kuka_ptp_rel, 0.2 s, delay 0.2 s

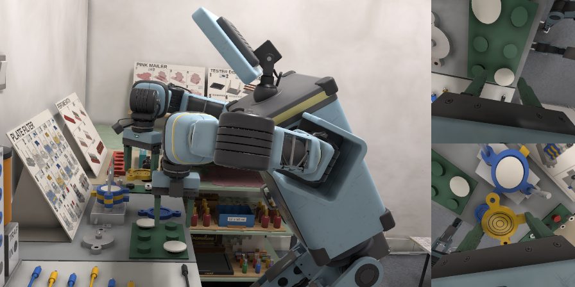R joints 130 23 -88 102 -82 94 30, 475 -62 127, 0 0 -100, 76 -65 0, 90. L joints 143 50 -110 132 -83 78 -12, 389 199 74, 0 -1 -100, -100 0 0, 65. Torso joints 334. Base. Camera 467 1206 484, -16 -97 -20, -99 14 9

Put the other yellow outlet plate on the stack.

R: PTP_REL {A1 0.82, A2 -3.20, A3 0.99, A4 -5.75, A5 0.56, A6 1.84, A7 -10.41}
R: GRIP(80.0)
L: PTP_REL {A1 -0.11, A2 0.21, A3 -0.12, A4 0.10, A5 -0.23, A6 -0.08, A7 -0.08}
